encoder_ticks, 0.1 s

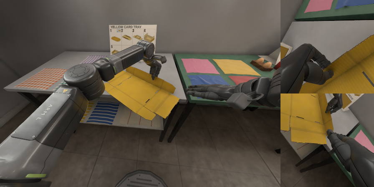R joints 110 71 -79 135 82 -76 45, 409 -212 954, 0 0 -100, 93 38 0, 29, tips 56 103 74, 26 141 101, 5 154 102, -18 145 97, -40 123 85. L joints 103 2 -89 41 91 -63 1, 688 -26 888, -9 7 -99, -78 61 11, 0, tips 16 -36 124, 22 -50 126, 4 -52 124, -13 -49 122, -27 -52 109. Torso joints 182. Base. Head 6 36. Camera 163 7 1265, 70 9 -71, 10 -99 -2
3304,2853,1149,3582,2983,1188,2557,29,56,103,74,26,141,101,5,154,102,-18,145,97,-40,123,85,3224,2070,1037,2517,3081,1332,2063,0,16,-36,124,22,-50,126,4,-52,124,-13,-49,122,-27,-52,109,182,0,0,2048,2117,2457

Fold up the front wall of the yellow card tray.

3304,2852,1149,3582,2983,1188,2556,29,56,103,74,27,143,97,5,154,102,-18,144,98,-39,123,85,3230,2071,1015,2511,3072,1342,2123,0,16,-49,120,21,-43,123,4,-51,124,-12,-44,120,-28,-51,109,181,0,0,2048,2117,2457
